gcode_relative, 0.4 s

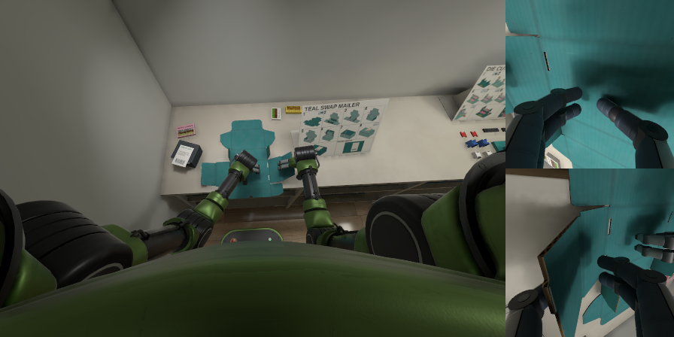R 471 -185 63, 19 48 -86, -10 88 47, 25, tips 0 -24 147, 12 18 146, -12 18 147. L 474 -28 26, 19 -43 -88, 9 90 -43, 18, tips 0 17 145, 12 -17 147, -12 -17 147. Base. Camera 88 -4 978, 39 -2 -92, -6 -100 0

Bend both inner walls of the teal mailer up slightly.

T1 G91 G1 X0.3 Y-29.2 Z-24.0 A4.1 B0.3 C1.1 S19.5
T1 M100 (thumb) 0.0 3.6 -0.8
T2 G91 G1 X0.0 Y0.0 Z0.0 A0.0 B0.0 C0.0 S31.8
T2 M100 (thumb) 0.0 1.5 -0.6
